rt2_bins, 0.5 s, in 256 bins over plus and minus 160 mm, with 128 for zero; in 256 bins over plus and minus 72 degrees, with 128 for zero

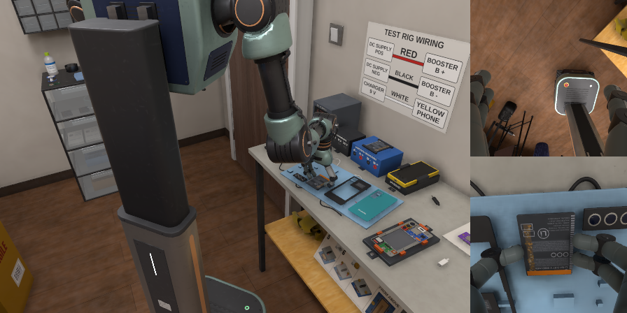R 378 -323 17, 0 0 -100, 47 88 0, 51, tips 0 -36 132, 12 32 132, -12 32 132. L 540 308 251, 0 0 -100, 0 -100 0, 126, tips 0 75 145, 12 -74 147, -12 -74 147. Base. Camera -626 -538 775, 74 41 -54, 45 -89 -6

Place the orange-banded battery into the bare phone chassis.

0 128 128 130 128 128 128 185 128 131 127 128 128 128 128 128 129 128 128 128 128 128 128 0 128 128 128 128 128 128 128 128 128 128 128 128
